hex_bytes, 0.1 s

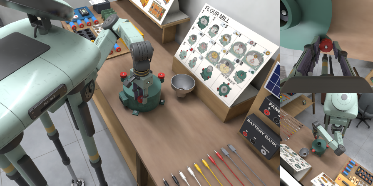R 4 730 688, 0 100 0, 64 0 -77, 32. Base. Camera 1651, 0 71 70, 100 0 0

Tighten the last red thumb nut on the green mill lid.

8048058007FC7FEADBFFF800800800
